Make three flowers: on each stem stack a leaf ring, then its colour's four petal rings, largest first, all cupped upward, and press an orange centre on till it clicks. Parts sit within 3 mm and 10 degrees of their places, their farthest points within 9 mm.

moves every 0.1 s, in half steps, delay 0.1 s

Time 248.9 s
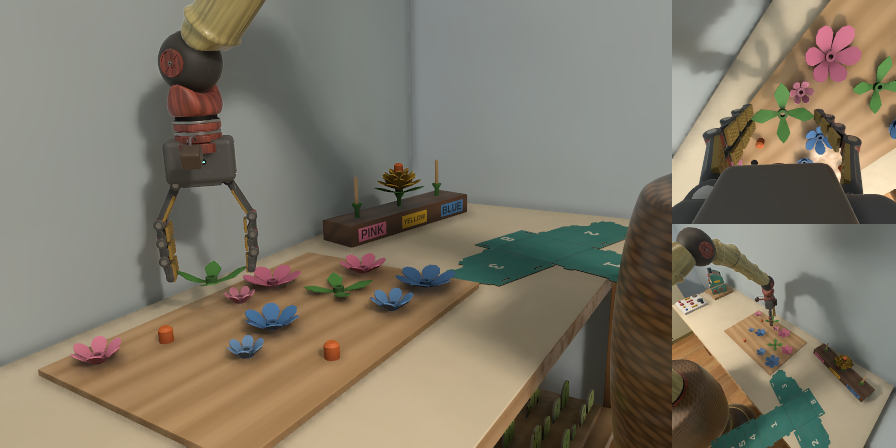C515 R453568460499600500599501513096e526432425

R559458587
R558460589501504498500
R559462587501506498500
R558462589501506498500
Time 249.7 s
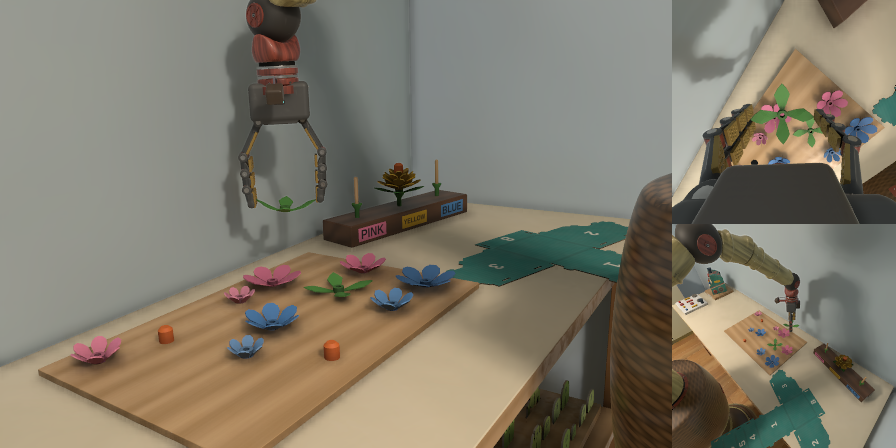C515 R477552499500600499600501506096e543423442

R560472590503504499500
R561476593503506499500
R561478593500506500500
R561480593500506500500
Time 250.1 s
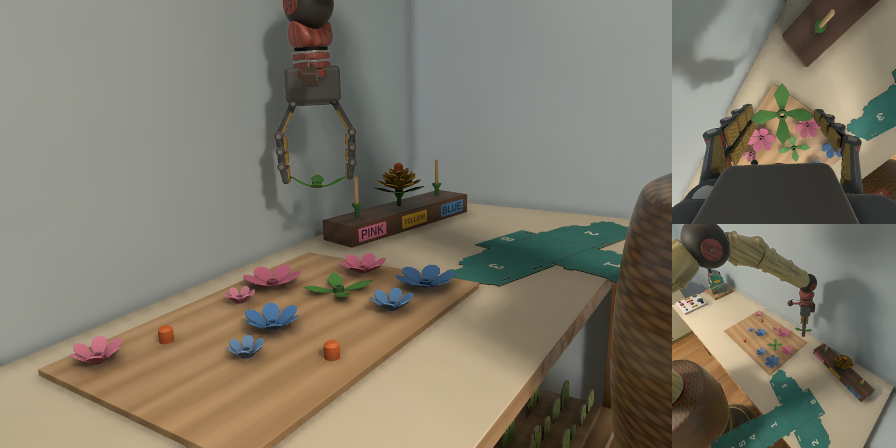C515 R490547519500600500600500502096e551423451

R562482591
R562486591503504499500
R562492591501506498500
R557494586500506500500
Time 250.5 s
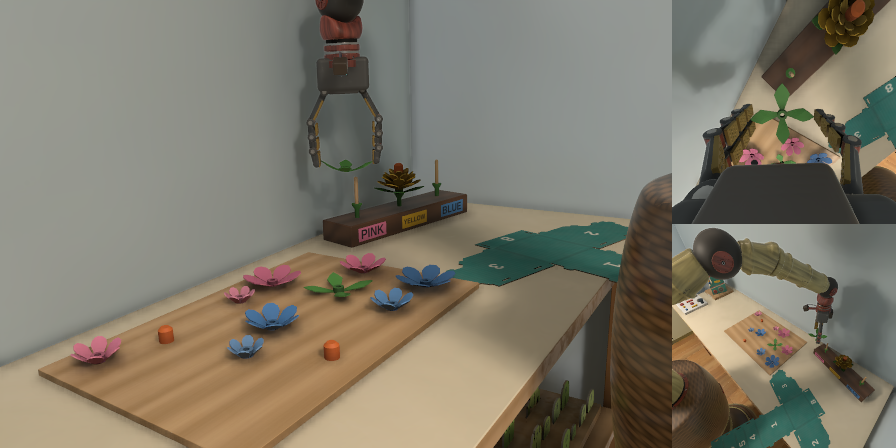C515 R503545539500600500600500498096e557427461

R550500575502506501500
R541502559503504499500
R528502536503504499500
R515500522
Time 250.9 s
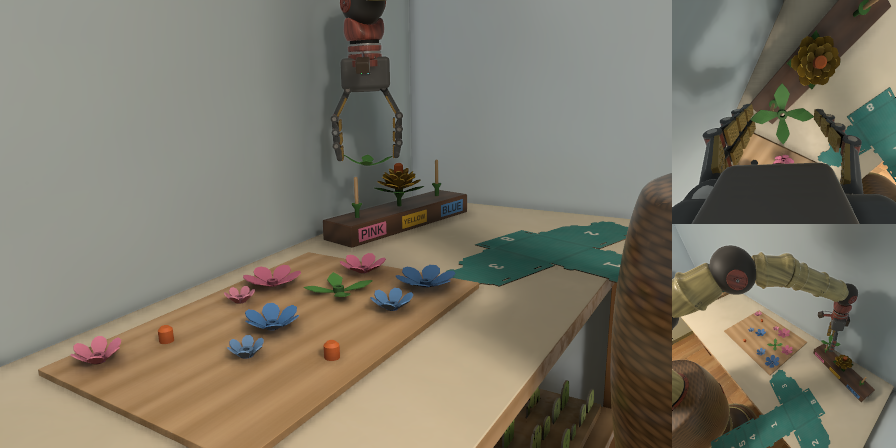C515 R513546554500600499600500494096e562434470

R507496508
hold
hold
hold
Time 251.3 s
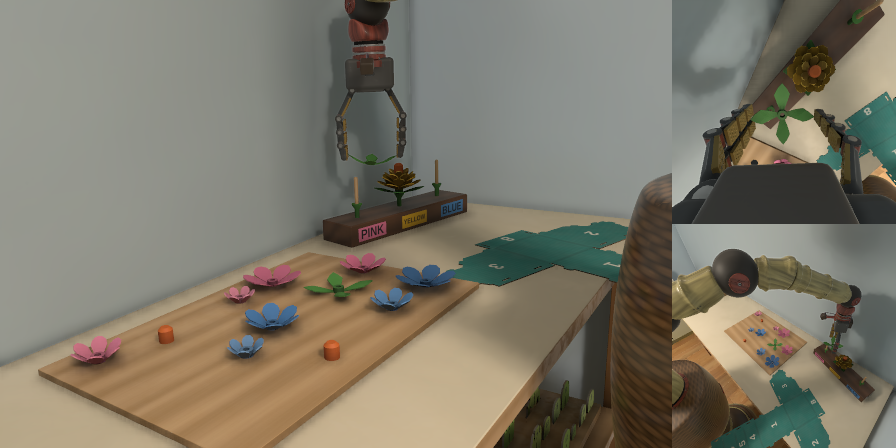C515 R514546557500600500600500494096e563435471

hold
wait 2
R498496495
hold
hold
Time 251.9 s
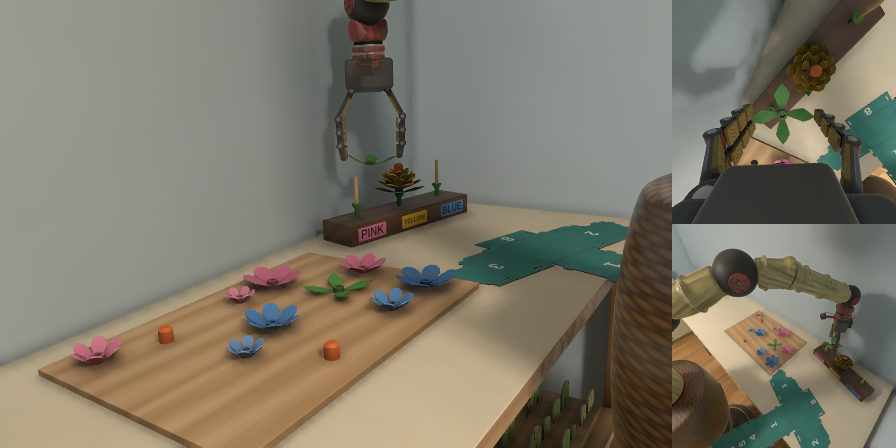C515 R514546556500600500600500494096e563435471

hold
R490498490499500497500
R479502484
R471506477502500496500
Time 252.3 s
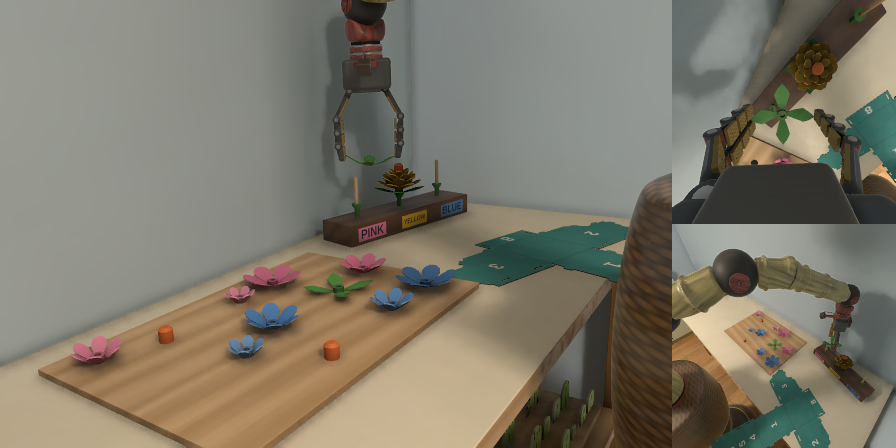C515 R512546555501600500600499494096e562435471

R472506476503500495500
R475506479
R483506486501500498500
R493508492
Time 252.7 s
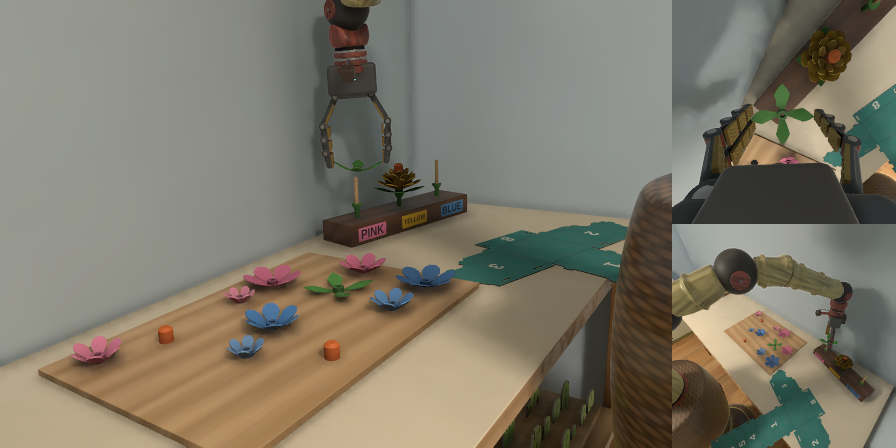C515 R507548552503600501600497494096e558436469

R499506497
R504504502500500500500
R504504502
R501508498
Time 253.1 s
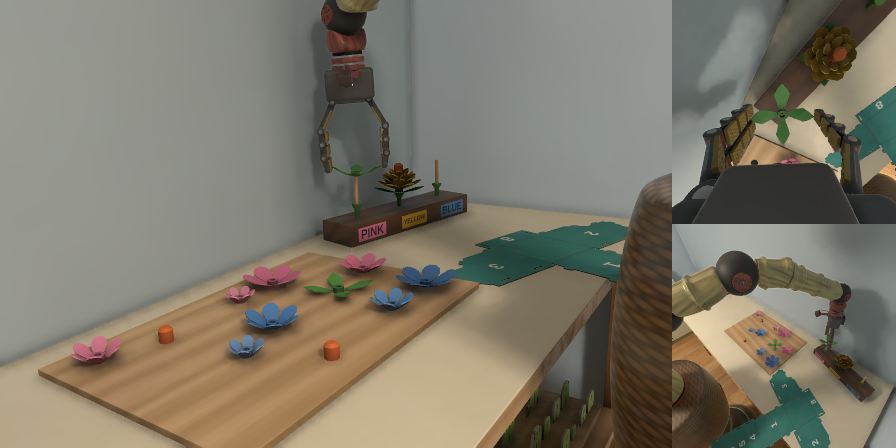C515 R506550552504600501600496494096e557438469

R500514496
R502520496
R502524496
R501528498
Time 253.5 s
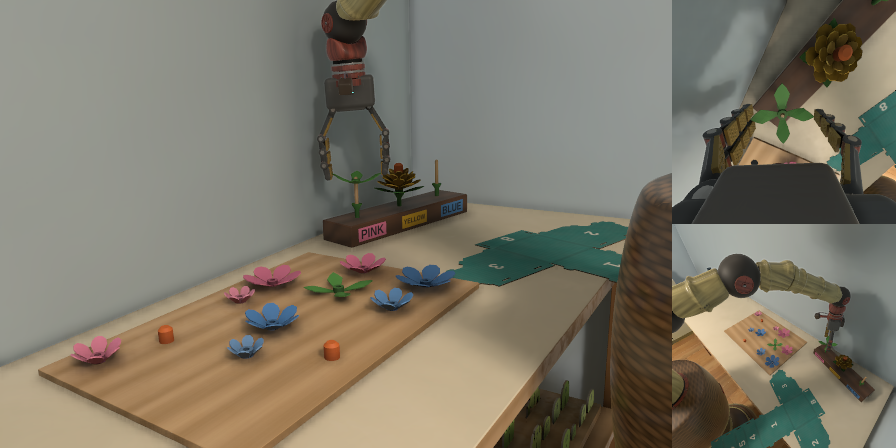C515 R506554551504600501600496494096e556440470

R501530498
R501528498
R502524496
R502516496
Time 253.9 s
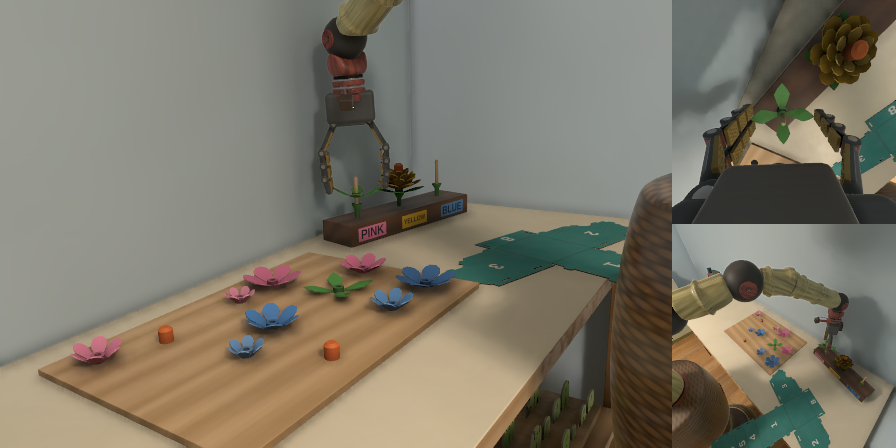C515 R506561552504600501600496494096e556444472

R501510498500500500516
R501506498
R501508498
R502506496
